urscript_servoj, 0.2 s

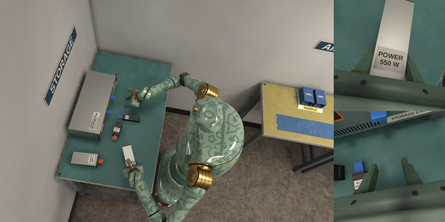R joints 31 45 -40 110 47 -83 69, 531 -266 68, 62 1 -79, 2 -100 1, 48. L joints 27 50 -46 119 78 -64 0, 414 140 62, 28 -58 -76, -90 -43 0, 54. Torso joints 357. Base. Camera 331 559 1654, -4 -46 -89, -98 -15 13
servoj([0.5364, 0.7805, -0.7063, 1.9265, 0.8226, -1.4414, 1.1984]) # right
rq_move(144) # right
servoj([0.4728, 0.8809, -0.7949, 2.0754, 1.3549, -1.1109, 0.0038]) # left
rq_move(129) # left
set_torso([0.357])
set_base([0.000, 0.000, 0.0000])

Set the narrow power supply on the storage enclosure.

servoj([0.5349, 0.7817, -0.7060, 1.9279, 0.8220, -1.4399, 1.1985]) # right
servoj([0.5057, 0.7705, -0.7982, 2.0851, 1.1733, -1.1970, 0.2948]) # left
rq_move(153) # left
set_base([0.000, 0.000, 0.0002])
